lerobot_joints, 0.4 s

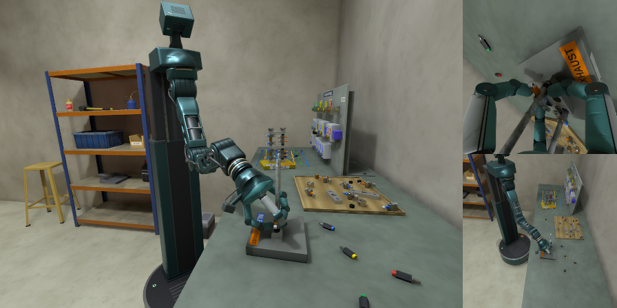R joints 9 31 83 12 -51 -157, 697 -18 56, 45 37 -81, -86 42 -28, 27, tips 0 -21 137, 19 11 134, -19 11 138. Torso joints 653. Base. Camera 1047 -380 342, -82 53 -20, 55 84 -3
{"j1.pos": 9.2, "j2.pos": 30.8, "j3.pos": 82.8, "j4.pos": 11.5, "j5.pos": -51.0, "j6.pos": -157.2, "grip.pos": 18, "thumb_x.pos": 0.0, "thumb_y.pos": -20.9, "thumb_z.pos": 137.1, "index_x.pos": 19.4, "index_y.pos": 11.2, "index_z.pos": 134.1, "middle_x.pos": -18.6, "middle_y.pos": 10.7, "middle_z.pos": 138.0, "t1.pos": 652.9, "forward.pos": 0.0, "left.pos": 0.0, "turn_left.pos": 0.0}

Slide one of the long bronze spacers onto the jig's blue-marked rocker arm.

{"j1.pos": 9.2, "j2.pos": 33.8, "j3.pos": 88.7, "j4.pos": 10.3, "j5.pos": -59.5, "j6.pos": -155.1, "grip.pos": 27, "thumb_x.pos": 0.0, "thumb_y.pos": -27.9, "thumb_z.pos": 137.1, "index_x.pos": 24.3, "index_y.pos": 13.3, "index_z.pos": 136.5, "middle_x.pos": -24.4, "middle_y.pos": 14.2, "middle_z.pos": 137.1, "t1.pos": 653.1, "forward.pos": 0.0, "left.pos": 0.0, "turn_left.pos": 0.0}
